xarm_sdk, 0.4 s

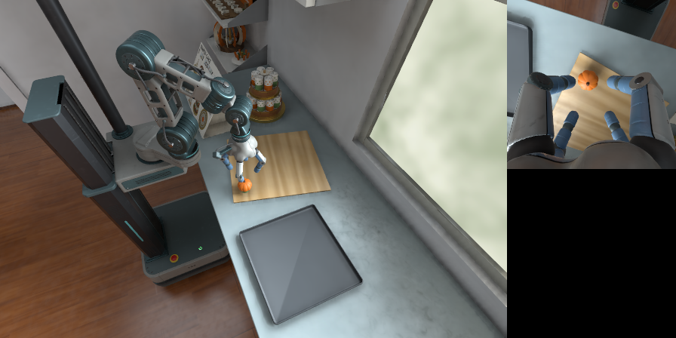R 352 -245 959, 0 1 -100, 50 87 1, 80, tips 0 -50 157, 49 0 158, 0 49 157, -49 0 158. Base. Camera 177 -813 1683, 22 59 -78, 93 -37 -2
arm.set_servo_cartesian([351.7, -245.3, 958.6, 179.7, -0.2, 150.0])
arm.set_gripper_position(423)
arm.move_thumb(0.0, -49.7, 157.3)
arm.move_index(49.2, 0.0, 157.6)
arm.move_middle(0.0, 49.2, 157.5)
arm.move_ring(-49.1, 0.0, 157.6)
base.move(0.0, 0.0, 0.0)

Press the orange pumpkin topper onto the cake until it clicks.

arm.set_servo_cartesian([347.9, -253.9, 956.6, 180.1, 0.0, 149.9])
arm.set_gripper_position(424)
arm.move_thumb(0.0, -49.0, 157.6)
arm.move_index(49.8, 0.0, 157.8)
arm.move_middle(0.0, 49.6, 157.8)
arm.move_ring(-49.7, 0.0, 157.9)
base.move(0.1, 0.0, 0.0)
